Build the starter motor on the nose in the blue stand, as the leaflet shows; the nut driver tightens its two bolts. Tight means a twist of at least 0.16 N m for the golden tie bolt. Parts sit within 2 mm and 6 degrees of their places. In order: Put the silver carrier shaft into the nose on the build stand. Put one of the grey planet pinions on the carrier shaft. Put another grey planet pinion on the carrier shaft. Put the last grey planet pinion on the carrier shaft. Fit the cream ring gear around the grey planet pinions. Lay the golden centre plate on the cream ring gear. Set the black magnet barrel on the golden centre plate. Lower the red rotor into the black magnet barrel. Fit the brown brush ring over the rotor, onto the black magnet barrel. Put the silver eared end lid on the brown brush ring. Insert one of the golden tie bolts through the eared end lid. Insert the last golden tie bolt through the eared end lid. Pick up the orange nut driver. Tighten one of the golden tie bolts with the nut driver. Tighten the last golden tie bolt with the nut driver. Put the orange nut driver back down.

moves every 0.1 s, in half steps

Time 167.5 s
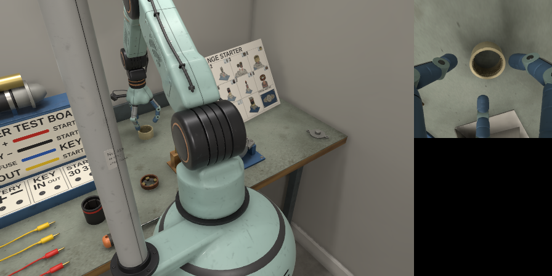C536 R438669508500600500527500596071t500456646i538522647m462522647e465546453

R495514503
R499504502502500501500
R500500500
hold
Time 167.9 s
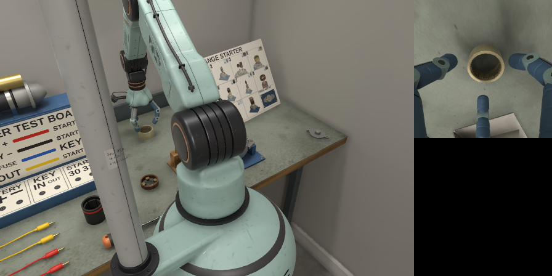C536 R438671508500600500527500596071t500456646i538522647m462522647e464547453

R500502500
R505516504
R508530507
R507538506
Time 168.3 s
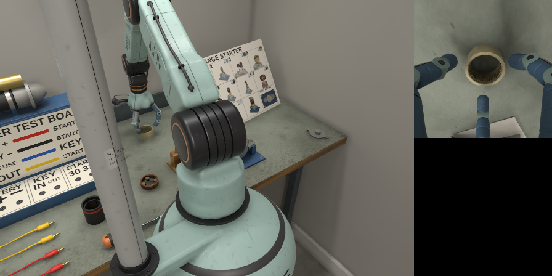C536 R439675509500600500527500596071t500456646i538522647m462522647e464550455

R503536505
R501530502500500500500
R502520501
R501510498
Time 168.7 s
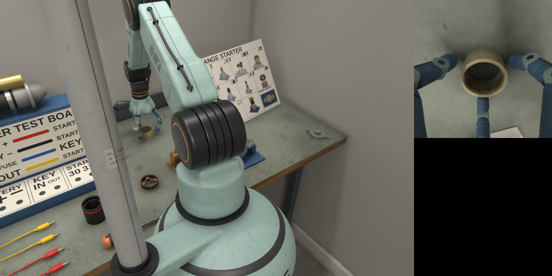C536 R439681510500600500527500596071t500456646i538522647m462522647e464554457

hold
R500500500
hold
Rt500505500i496498500m504497500
hold
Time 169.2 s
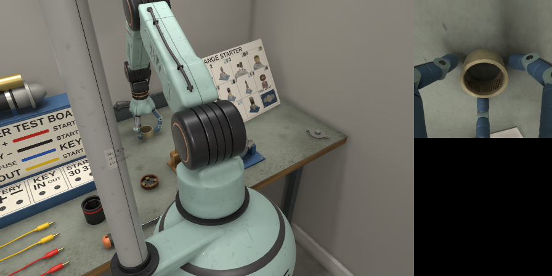C536 R439681510500600500527500596070t500457647i538522647m463521647e464554457

Rt500505500i496498500m505497500
Rt500505500i496497500m505498500
Rt500505500i496497500m505498500
Rt500505500i496497500m505497500
Rt500502500i499500500m501499500
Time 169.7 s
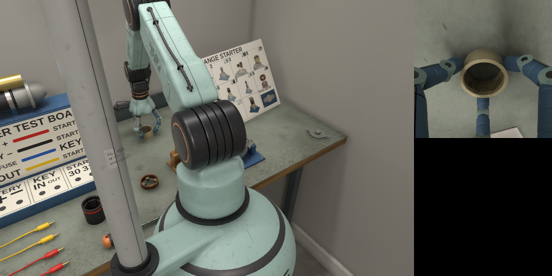C536 R439681510500600500527500596056t500465647i533518647m469518647e464554457

Rt500505499i493497498m507496498
Rt500510497i487493496m513492495
Rt500514496i482490494m518490493
R500498500t500513496
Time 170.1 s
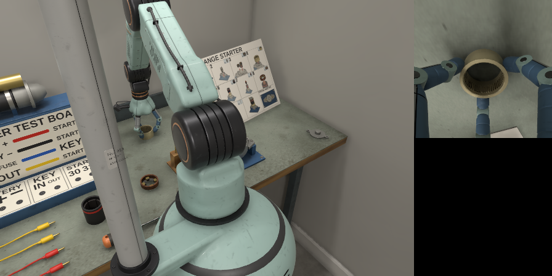C536 R439681510500600500527500596053t500466646i531518646m470517646e464554457

R502484499
R507470496
R526458489500502500500
R548452479500506500500
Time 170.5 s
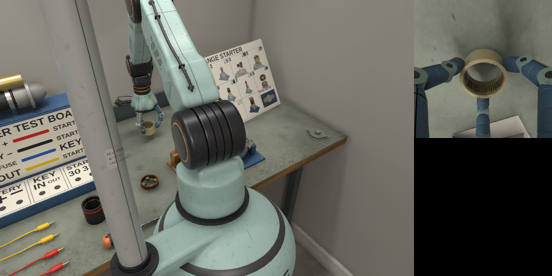C536 R443674508500600501528499596053t500466646i531518646m470517646e466549455

R565452471500506500500
R579452465498506499500
R584454462498508499500
R589456462498508499500
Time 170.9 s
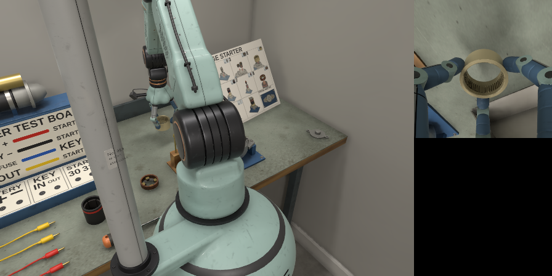C536 R460664500500600500534500594053t500466646i531518646m470517646e475536449

R589460462498506499500
R591462460498506499500
R589464460501508498500
R591466460501508498500
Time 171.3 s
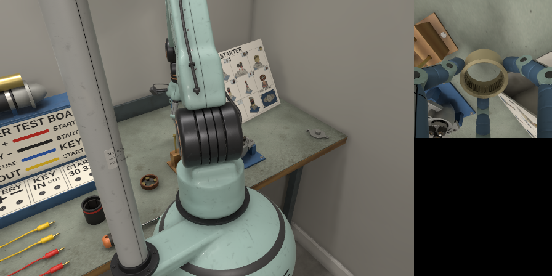C536 R480656492500600501538499592053t500466646i531518646m470517646e486525442

R591468460498508499500
R593470461498506499500
R591474460499506498500
R591476460499508498500
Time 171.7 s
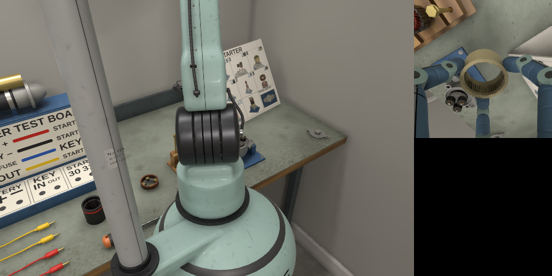C536 R500650483500600500543500590053t500466646i531518646m470517646e496518434

R591480462499508498500
R589486462500506500500
R582494464500506500500
R572500469499506498500
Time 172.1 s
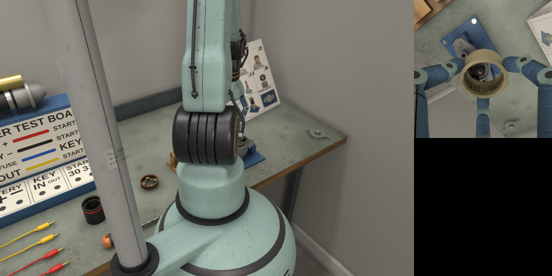C536 R518647475499600501548500588053t500466646i531518646m470517646e504514428

R555510477499504498500
R541522481
R524526490
R509524497501502498500
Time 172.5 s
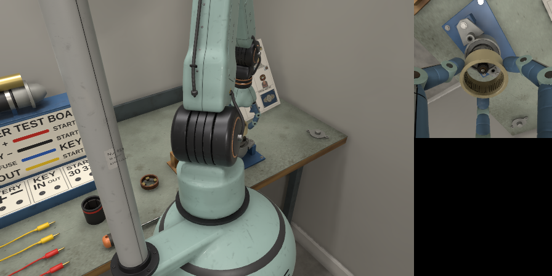C536 R526651472500600500549500587053t500466646i531518646m470517646e508515430

R501516498
hold
R500500500
hold
hold
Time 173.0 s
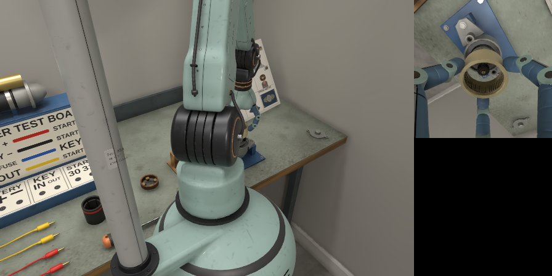C536 R526653472500600500549500587053t500466646i531518646m470517646e509516431

R500502500498500501500
R500504500497500503500
R500508500
R500510500
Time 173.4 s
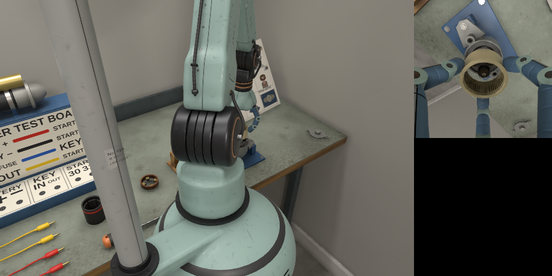C536 R526654472499600499549502587053t500466646i531518646m470517646e509517432

R500510500
R500510500
R500510500
R500510500
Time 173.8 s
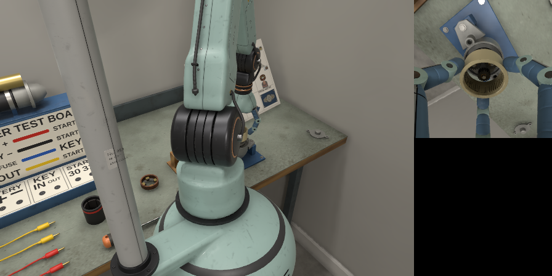C536 R526656472499600499549502587053t500466646i531518646m470517646e510518434

R500510500
R500510500
R500510500
R500510500m517492494
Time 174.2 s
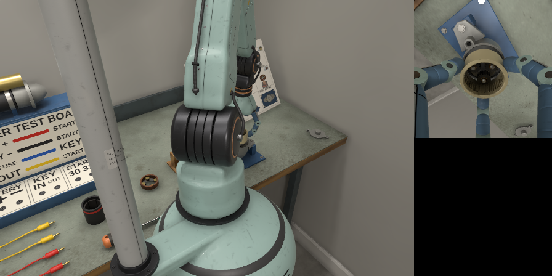C536 R526659472499600499549501587053t500466646i531518646m470517646e510519436

R500510500
R500510500
R500510500
R500510500
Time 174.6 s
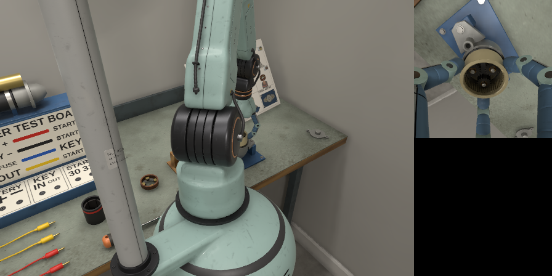C536 R526661472499600499549501587053t500466646i531518646m471518646e511521437

R500510500
R501510498
hold
R500502500
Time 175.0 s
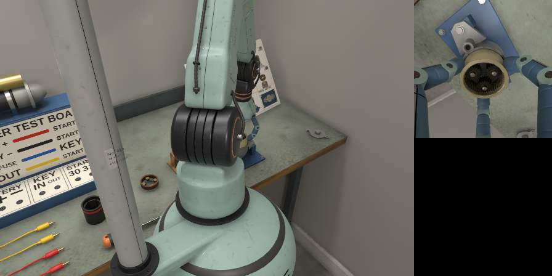C536 R526662471499600499549501587053t500466646i531518646m471518646e511522439

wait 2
R500498500t500510497i487493496m512493496
R500496500t500503499i495497499m504498499
R500492500t500499500i501500500m499501500
R500488500t500497500i503502500m498502500
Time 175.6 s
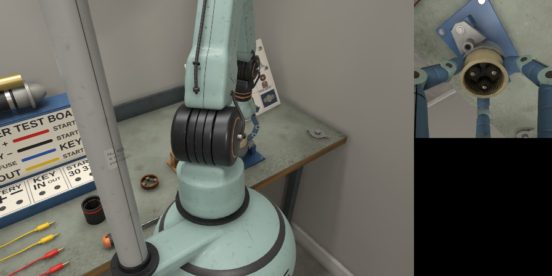C536 R526661472499600499549501587055t500465646i532518646m470518646e511521438

R500480500t500497500i503502500m497502500
R500476500m498501500
R493472502500494500500t500498500i499500500
R484474506500484500500i499500500m499500500
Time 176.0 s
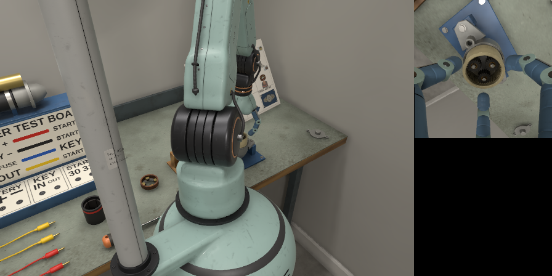C536 R526657472499600499548501588061t500462646i535520646m467520646e510518434

R462480514502470501500m499500500
R440486520502458501500t500499500
R422494525502448501500m499500500
R412498530501440502500
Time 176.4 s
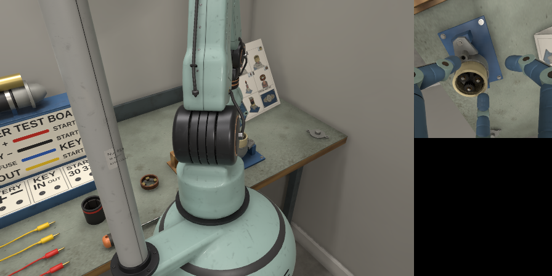C536 R514653475499600500520500598062t500461646i534520646m466520646e503517432

R410504530501438502500
R408506529501436502500
R408508529502436501500
R410508530502438501500
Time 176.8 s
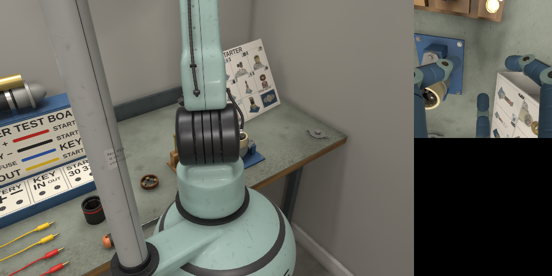C536 R494654482499600500473499596062t500461646i534520646m466520646e494519435

R410510530501438502500
R410512530503438503500
R410512530503438503500
R410512530504438501500
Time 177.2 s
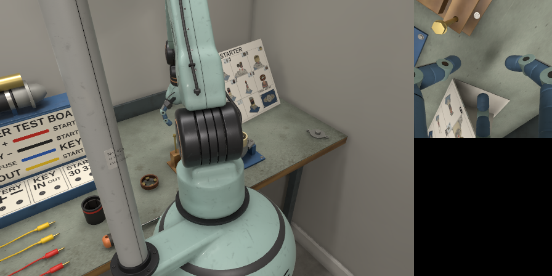C536 R474657488498600501432498573062t500461646i534520646m466520646e485523439

R410514530504438501500
R410514528502438501500
R412514528502438501500
R410516530504438501500
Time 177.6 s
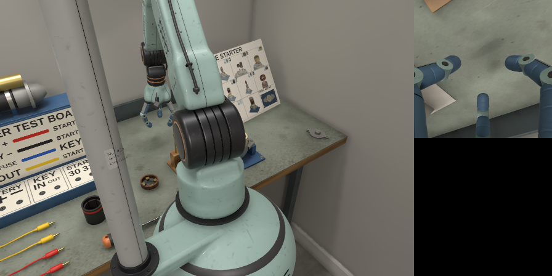C536 R455660494498600501406497534062t500461646i534520646m466520646e475530443

R410516530504438501500
R410518528504438501500
R412518528504438501500
R412518528504438501500
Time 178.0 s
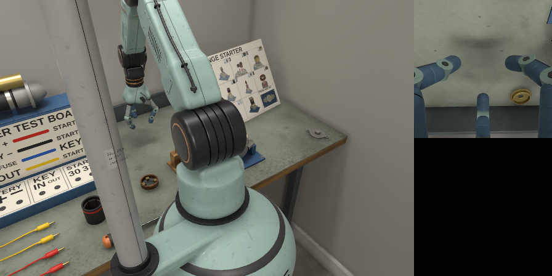C536 R435663500497600502401497486062t500461646i534520646m466520646e465538447

R414518529504440501500
R412520528504438501500
R413522526504438499500
R417522525504442499500
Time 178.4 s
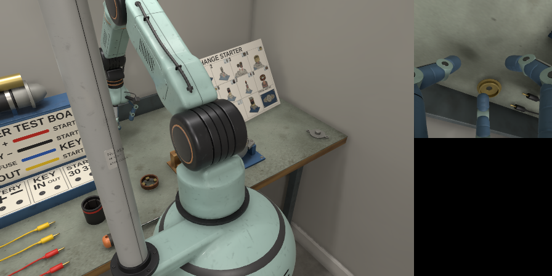C536 R416668506496600502418498443062t500461646i534520646m466520646e455550450

R426522524504446501500
R435520522504452501500
R445518517504460501500
R454518514502468501500
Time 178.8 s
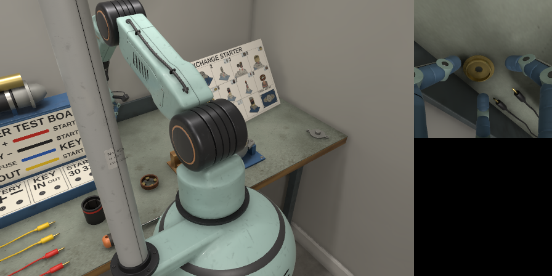C536 R401672511495600503444500417062t500461646i534520646m466520646e448563452

R470518510502476501500
R479518506502482501500
R491510503502490501500
hold
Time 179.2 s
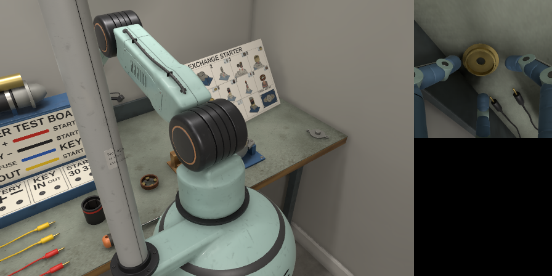C536 R396675513495600503456501410062t500461646i534520646m466520646e445569453

hold
R501512504
R500524506
R500530506
